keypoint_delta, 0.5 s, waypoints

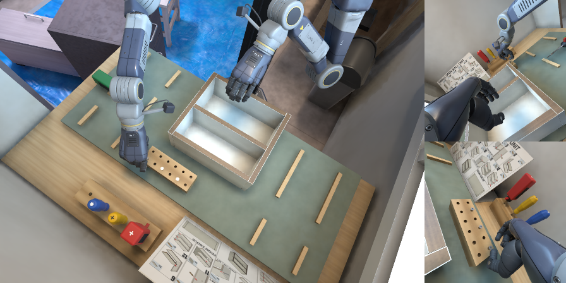R -157 747 223, 0 100 0, 2 0 -100, 10, tips 17 29 106, 18 65 108, 6 43 74, -10 40 66, -22 39 60. L 117 628 410, -9 99 -12, 59 15 80, 34, tips 15 -22 124, 21 -71 125, 4 -71 125, -12 -71 122, -28 -74 109. Base. Camera 840, 7 93 35, 100 -7 0

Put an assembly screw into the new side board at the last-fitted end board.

R499530502501501495500501504t500500500i500500500m500500501r500500500l500500500 L500500500500500500500500500t500500499i500500500m500500500r500500500l500500500 B500500500
